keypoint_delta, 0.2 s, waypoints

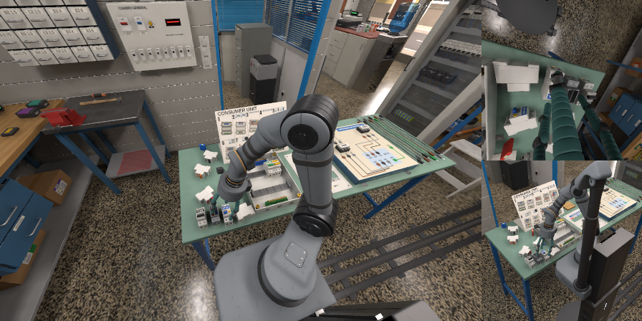R -73 653 319, -25 96 -7, -23 -13 -97, 77. Base. Camera 733, 0 73 68, 100 0 0

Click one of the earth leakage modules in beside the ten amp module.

R497511500500500500500500500
